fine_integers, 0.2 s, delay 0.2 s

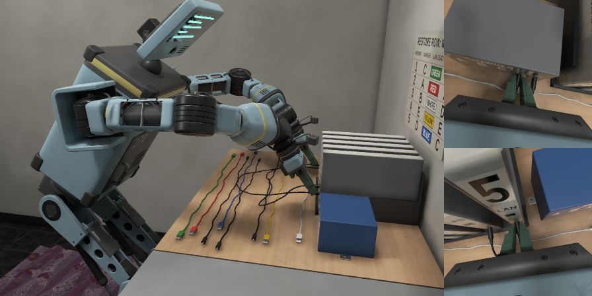R 677 -91 68, 57 1 -82, 2 -100 0, 10. L 672 266 44, 58 1 -81, 2 -100 0, 10. Base. Camera 684 -1249 509, -23 94 -27, 97 24 1
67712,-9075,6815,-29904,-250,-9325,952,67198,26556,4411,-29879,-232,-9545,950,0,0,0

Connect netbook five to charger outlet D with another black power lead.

67636,-9082,6915,-29883,-253,-9361,1952,67123,26452,4508,-29878,-231,-9571,2450,-28,-1,1
